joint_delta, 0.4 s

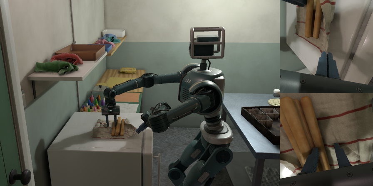R joints 85 -3 -94 42 90 -85 -49, 579 2 30, -2 0 -100, 100 6 -2, 37. L joints 80 41 -105 140 23 -91 13, 402 123 50, 72 -1 -70, -70 1 -72, 2. Torso joints 368. Base. Camera 320 1575 773, 5 -95 -32, -100 -5 0

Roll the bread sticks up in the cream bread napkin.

R504497503493494504497499 L500500500501499499500499 B500500500
